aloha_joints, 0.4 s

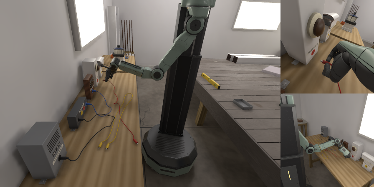R joints 87 24 80 -31 -77 80, 26 -674 52, 12 -33 -94, -94 -33 0, 0, tips 23 41 128, 25 66 131, 8 55 75, -13 51 67. Torso joints 651. Base. Camera 1186 -132 627, -86 -16 -49, -20 98 4
[1.516, 0.425, 1.404, -0.539, -1.341, 1.400, 0.00, 0.023, 0.041, 0.128, 0.025, 0.066, 0.131, 0.008, 0.055, 0.075, -0.013, 0.051, 0.067, 0.651, 0.000, 0.000, 0.000]

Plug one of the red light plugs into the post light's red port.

[1.521, 0.441, 1.370, -0.554, -1.336, 1.426, 0.00, 0.025, 0.048, 0.126, 0.026, 0.060, 0.128, 0.008, 0.055, 0.075, -0.013, 0.051, 0.068, 0.651, 0.000, 0.000, 0.000]
